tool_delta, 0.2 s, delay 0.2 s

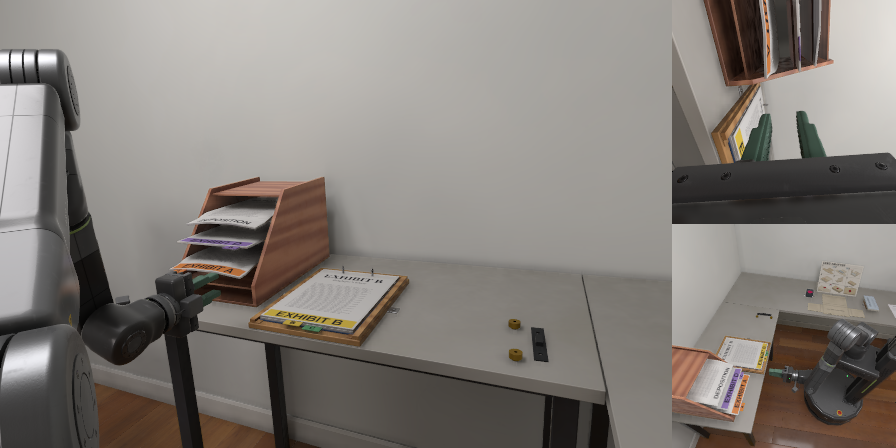R -272 314 847, 42 0 91, 0 -100 0, 27. Base. Camera 1209, -1 23 97, 100 6 0

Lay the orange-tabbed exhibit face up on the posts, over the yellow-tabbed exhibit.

R598495523499500500500 B500500500
